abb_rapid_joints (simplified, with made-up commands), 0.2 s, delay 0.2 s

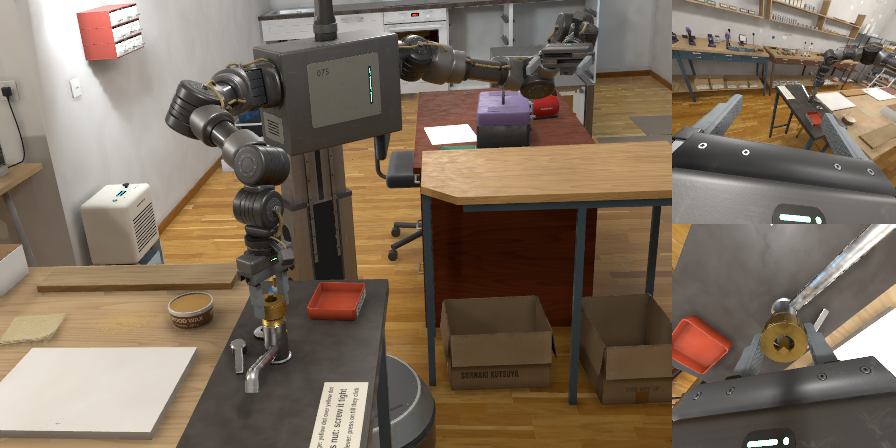R joints 101 41 -126 66 -66 19 -82, 600 -468 121, 0 0 -100, 33 -95 0, 55. L joints 46 64 -6 104 -61 32 -107, 535 343 449, 44 -88 -17, -90 -44 -4, 110. Torso joints 815. Base. Camera 1802 -944 800, -82 43 -37, 49 87 -8
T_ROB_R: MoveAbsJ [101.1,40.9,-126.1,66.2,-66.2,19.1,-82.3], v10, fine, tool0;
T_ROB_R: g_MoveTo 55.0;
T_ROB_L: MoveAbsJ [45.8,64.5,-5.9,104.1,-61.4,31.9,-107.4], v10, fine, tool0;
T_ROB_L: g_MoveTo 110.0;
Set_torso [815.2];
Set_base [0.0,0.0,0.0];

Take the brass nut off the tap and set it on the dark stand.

T_ROB_R: MoveAbsJ [107.5,40.3,-125.1,67.7,-73.0,21.1,-80.4], v200, fine, tool0;
T_ROB_R: g_MoveTo 45.5;
T_ROB_L: MoveAbsJ [45.9,64.5,-6.0,104.0,-61.5,31.9,-107.5], v10, fine, tool0;
Set_base [-0.1,0.0,0.0];
